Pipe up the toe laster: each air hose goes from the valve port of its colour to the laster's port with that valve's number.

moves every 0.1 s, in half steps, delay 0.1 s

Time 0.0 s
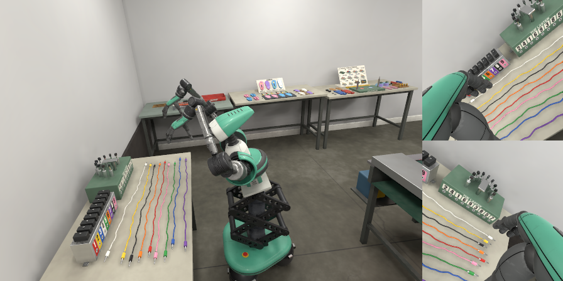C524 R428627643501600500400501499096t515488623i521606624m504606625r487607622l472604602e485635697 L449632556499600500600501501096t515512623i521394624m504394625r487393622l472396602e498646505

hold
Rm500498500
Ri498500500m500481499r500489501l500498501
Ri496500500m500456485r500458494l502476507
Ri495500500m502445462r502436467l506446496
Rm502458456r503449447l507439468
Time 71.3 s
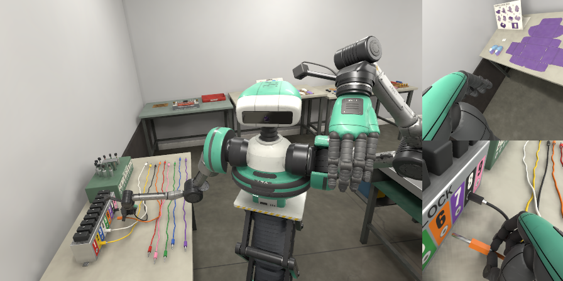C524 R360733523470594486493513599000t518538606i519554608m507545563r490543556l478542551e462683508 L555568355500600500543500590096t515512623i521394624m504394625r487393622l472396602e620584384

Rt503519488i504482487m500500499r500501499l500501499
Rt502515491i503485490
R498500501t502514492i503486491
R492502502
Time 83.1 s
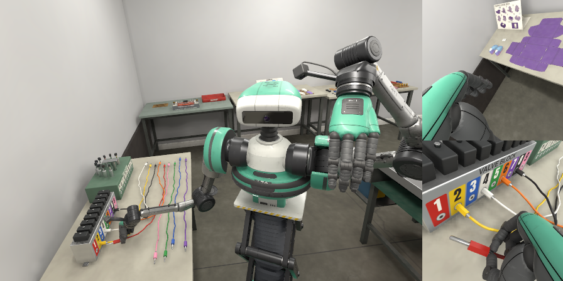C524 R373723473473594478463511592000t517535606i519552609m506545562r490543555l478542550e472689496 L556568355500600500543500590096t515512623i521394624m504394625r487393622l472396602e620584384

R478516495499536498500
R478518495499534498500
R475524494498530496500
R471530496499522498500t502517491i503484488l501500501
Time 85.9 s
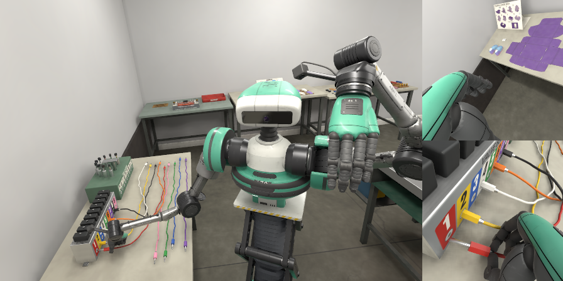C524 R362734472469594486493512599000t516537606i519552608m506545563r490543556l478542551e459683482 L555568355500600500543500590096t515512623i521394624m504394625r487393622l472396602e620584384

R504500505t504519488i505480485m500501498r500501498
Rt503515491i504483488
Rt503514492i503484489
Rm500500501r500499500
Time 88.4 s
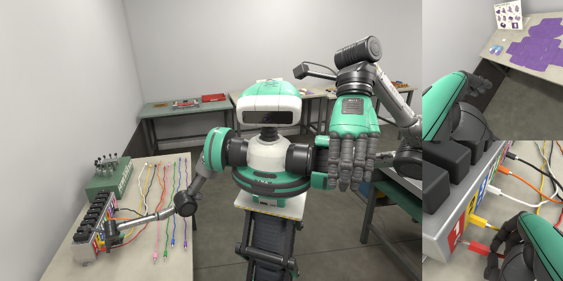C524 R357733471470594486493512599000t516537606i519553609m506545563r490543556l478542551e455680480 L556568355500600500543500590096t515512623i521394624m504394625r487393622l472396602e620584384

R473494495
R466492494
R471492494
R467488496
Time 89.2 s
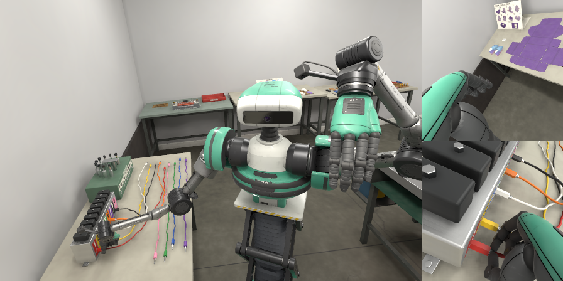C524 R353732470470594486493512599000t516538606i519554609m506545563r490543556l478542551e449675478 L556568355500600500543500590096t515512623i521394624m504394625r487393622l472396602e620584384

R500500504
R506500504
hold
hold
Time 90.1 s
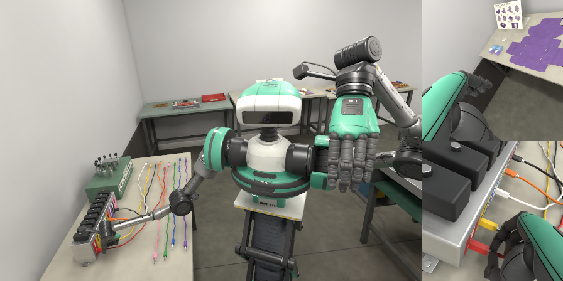C524 R353732470469594486493512599000t516537606i519553609m506545563r490543556l478542551e451676479 L555568355500600500543500590096t515512623i521394624m504394625r487393622l472396602e620584384

Rt502495500i499508499m500499509r500497507l501498507
Rt502494500i499510499m500500505r500498508l500499505
R504500503t501494500i499510500l500499503
Rt500496500i499509501m500500502r500500502l500500502
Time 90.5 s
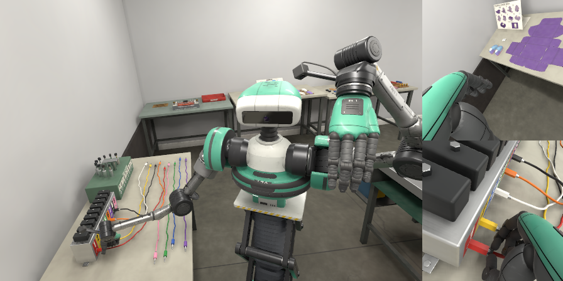C524 R353732470469594486493512599003t518533606i519558606m506544571r490540564l479540557e451677479 L556568355500600500543500590096t515512623i521394624m504394625r487393622l472396602e621584384

Rt500499500i499508501m500500502r500500501
R502498504i499507502m500500502l500500502
R504482505m500500502
R512464503500498500500i499506502e510510515
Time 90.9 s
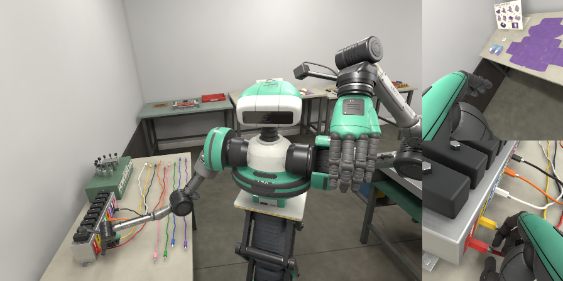C524 R354732470469594486493512599008t518531606i518563607m506544573r490540566l479539559e452677479 L556568355500600500543500590096t515512623i521394624m504394625r487393622l472396602e621584384

R525446492501486502500i499504502
R539440479504470503500i500497500
R553446468504458503500i500495499
R564456458504452503500
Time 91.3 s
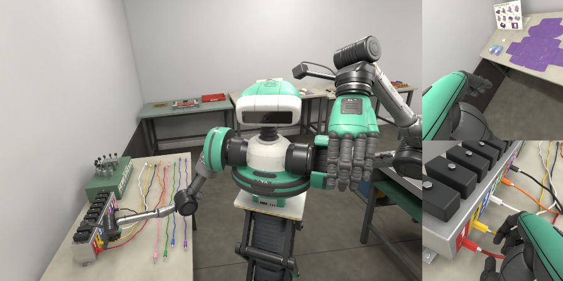C524 R360720468470594483478510597009t518531606i517566608m506543574r490540566l478539559e460683486 L555568355500600500543500590096t515512623i521394624m504394625r487393622l472396602e620584384

R575468449504452503500
R585478442504452505500i500499500
R592488438503452505500e565524544
R598494436502452504500e560516547
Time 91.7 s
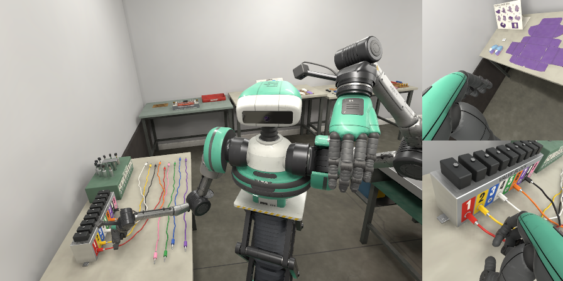C524 R377714456475594476445506583008t518531606i518563608m506543574r490540566l478539559e474690494 L556568355500600500543500590096t515512623i521394624m504394625r487393622l472396602e620584384

R597498434504452503500e546508554
R593502435504452505500e528498562
R583508442504452503500e523494558
R571508453503456501500e520494546
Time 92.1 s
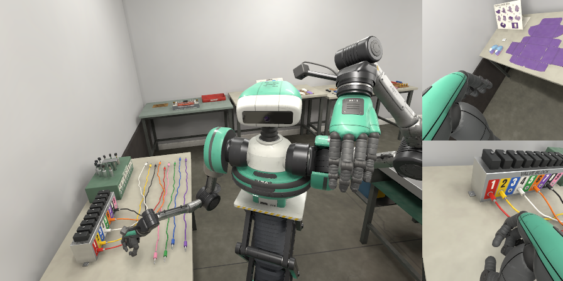C524 R398714442481594471419502559008t518531606i518563608m506543574r490540566l478539559e482690506 L556568355500600500543500590096t515512623i521394624m504394625r487393622l472396602e620584384

R547506469501468502500
R525504483501480502500
R510500493500490500500
R501500497
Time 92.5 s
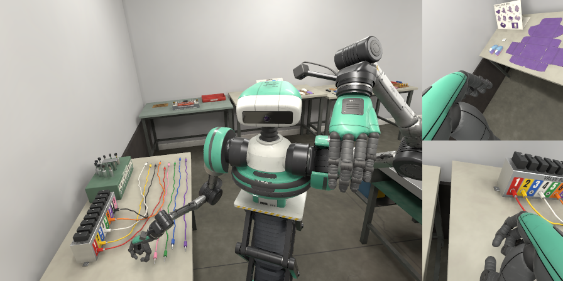C524 R408715436486594469409500541008t518531606i518563608m506543574r490540566l478539559e483689510 L556568355500600500543500590096t515512623i521394624m504394625r487393622l472396602e620584384

hold
hold
hold
hold
B499500501
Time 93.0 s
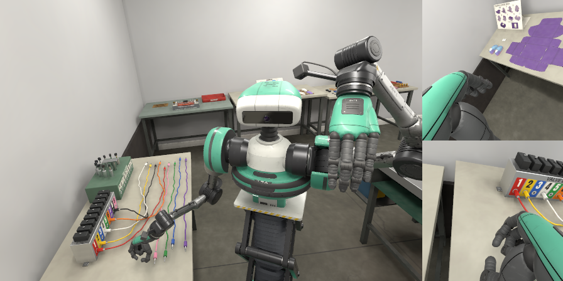C524 R407715436486594469409500540008t518531606i518563608m506543574r490540566l478539559e483689510 L556568355500600500543500590096t515512623i521394624m504394625r487393622l472396602e620584384

B494497505
B487494511
B480490516
B474487521
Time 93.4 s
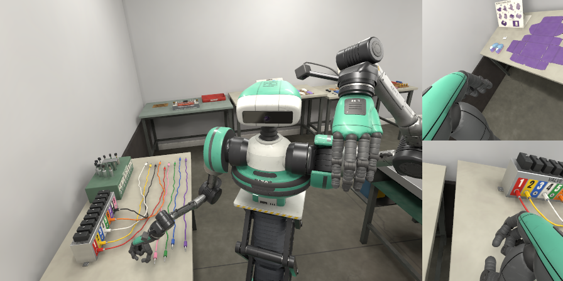C524 R408715436487594469407500538008t518531606i518563608m506543574r490540566l478539559e482689514 L559569359500600500540500592096t515512623i521394624m504394625r487393622l472396602e623584391

B468484526
B462482530
B458479534
B455477537
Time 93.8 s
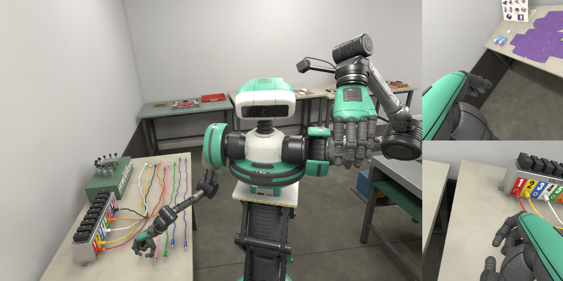C524 R411715442490594468404500529008t518531606i518563608m506543574r490540566l478539559e478689526 L568569380500600500532500595096t515512623i521394624m504394625r487393622l472396602e629584416

B452475540
B449474541
R499500503 B447473543
B447473543
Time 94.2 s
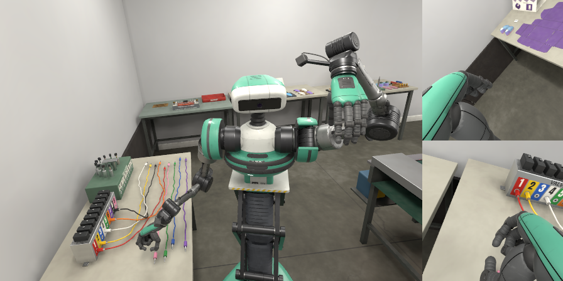C524 R414715451494594467401500517008t518531606i518563608m506543574r490540566l478539559e470689541 L578568408500600500520500598096t515512623i521394624m504394625r487393622l472396602e634584451

B447473543
B449474542
B451475540
B454476538
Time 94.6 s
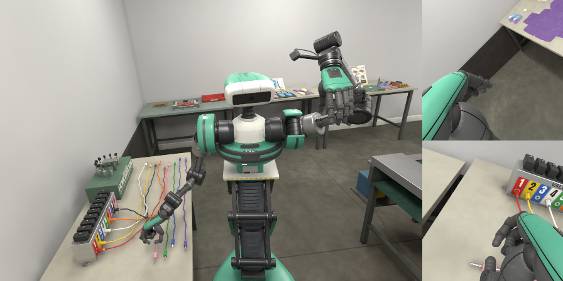C524 R417715459499594466400500504008t518531606i518563608m506543574r490540566l478539559e460689556 L584568438500600499507501600096t515512623i521394624m504394625r487393622l472396602e634584488

B457478535
B462481531
B467484526
B473487522
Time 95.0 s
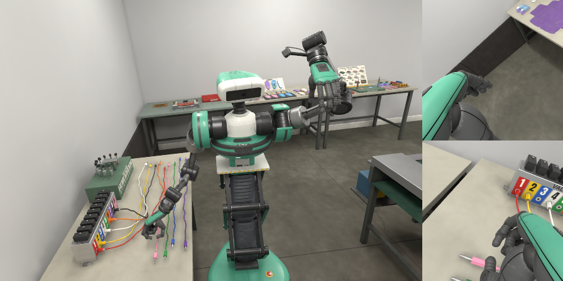C524 R417715466502594466400500495008t518531606i518563608m506543574r490540566l478539559e452689566 L586568461500600499497501600096t515512623i521394624m504394625r487393622l472396602e631584515

B479490517
B486493512
B492496506
hold
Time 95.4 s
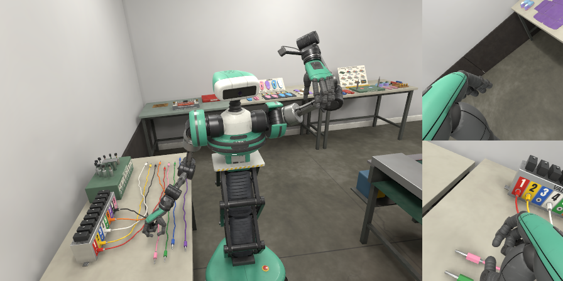C524 R417715468503594466400500491008t518531606i518563608m506543574r490540566l478539559e448689570 L586568470500600499493501600096t515512623i521394624m504394625r487393622l472396602e629584526

hold
hold
hold
hold
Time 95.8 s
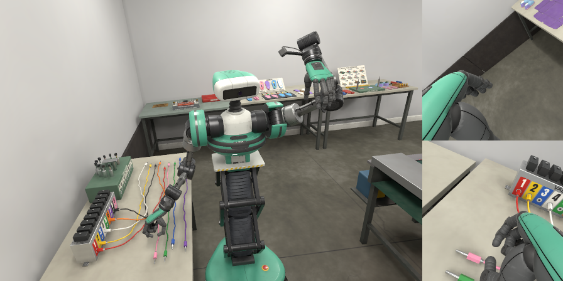C524 R418715468503594466400500491008t518531606i518563608m506543574r490540566l478539559e448689570 L586569469500600500493500600096t515512623i521394624m504394625r487393622l472396602e629584526

hold
hold
hold
hold
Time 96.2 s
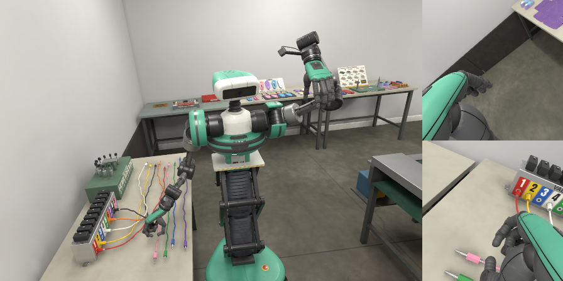C524 R417715468503594466400500491008t518531606i518563608m506543574r490540566l478539559e448689570 L586568469500600500493500600096t515512623i521394624m504394625r487393622l472396602e629584526

R497516504
R495534507500502500500
R493558508
R495574507500502500500
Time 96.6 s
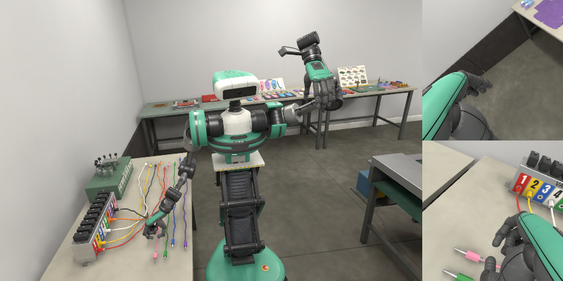C524 R416722469503594466400500492008t518531606i518563608m506543574r490540566l478539559e449689572 L586568469500600500493500600096t515512623i521394624m504394625r487393622l472396602e629584526

R496564506
R499542503e501500506
R500520500e496498502
hold
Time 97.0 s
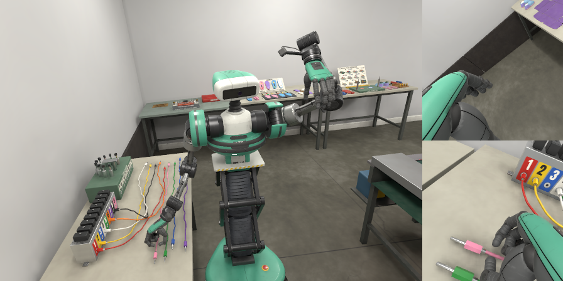C524 R416732470503594466400500492008t518531606i518563608m506543574r490540566l478539559e450689573 L586568469500600500493500600096t515512623i521394624m504394625r487393622l472396602e629584526

hold
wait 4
R498500501
hold
hold
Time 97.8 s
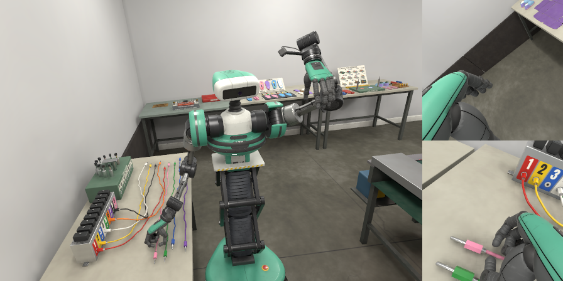C524 R416732470503594466400500492008t518531606i518563608m506543574r490540566l478539559e450689573 L586568469500600500493500600096t515512623i521394624m504394625r487393622l472396602e629584526

hold
R496510495
R490522489500498500500
R489530487500496500500
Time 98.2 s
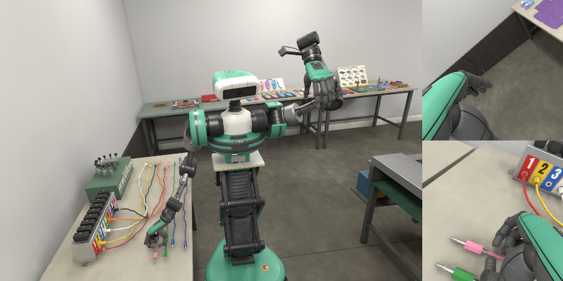C524 R415735469503594466400500492008t518531606i518563608m506543574r490540566l478539559e450689572 L586568469500600500493500600096t515512623i521394624m504394625r487393622l472396602e629584526

R493532490498496501500
R495526494
R497516499
R500506500500500500500
